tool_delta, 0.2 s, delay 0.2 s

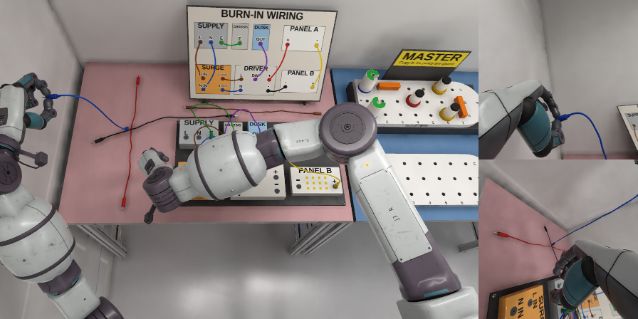R -144 1044 441, 33 87 37, -74 0 67, 33, tips 21 31 153, 34 84 155, 9 85 155. L -414 781 511, 25 67 70, 34 62 -71, 0, tips 24 -45 132, 29 -70 135, 9 -55 79. Base. Camera 1201, 7 91 41, 100 -7 0

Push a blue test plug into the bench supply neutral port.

R500500500500500500501t500499500m500500500 L543489526498506505500t503490496i501510494m500499499 B500500500
